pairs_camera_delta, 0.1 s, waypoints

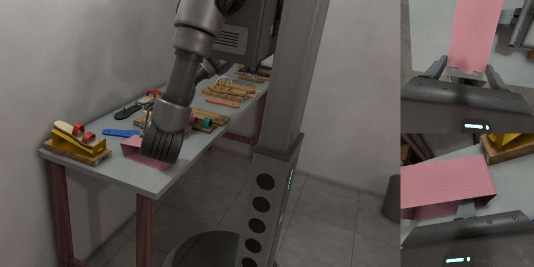R -221 56 1373, -43 81 -39, -88 -27 38, 0. L -123 38 1276, -31 80 52, 46 -36 82, 88. Base. Camera 690, 8 -89 -44

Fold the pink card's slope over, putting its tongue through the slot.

R: position x=+3 y=+10 z=+8 rotation rx=+1.7 ry=+0.1 rz=-0.9 grip=+1 | L: position x=-5 y=+41 z=+20 rotation rx=-4.2 ry=+3.3 rz=-7.4 grip=-2 | base forward=+0 left=+0 turn_left=+0.0
